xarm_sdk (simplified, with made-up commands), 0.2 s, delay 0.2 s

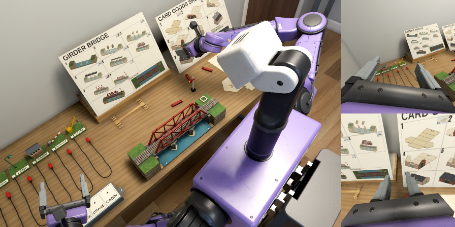R 605 -343 184, 82 0 -57, 0 -100 0, 40. L 429 383 282, 90 -43 -9, -43 -83 -36, 94. Base. Camera -26 335 964, 45 -39 -81, -74 -66 -9
right.set_servo_cartesian([604.6, -342.7, 183.9, 179.9, -55.0, 0.3])
right.set_gripper_position(358)
left.set_servo_cartesian([428.7, 383.1, 281.8, -104.5, -68.2, -102.0])
left.set_gripper_position(850)
base.move(0.0, 0.0, 0.0)

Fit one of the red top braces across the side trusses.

right.set_servo_cartesian([549.3, -407.3, 142.4, 179.8, -54.3, 6.4])
right.set_gripper_position(322)
left.set_servo_cartesian([427.8, 382.2, 282.5, -104.4, -68.1, -102.0])
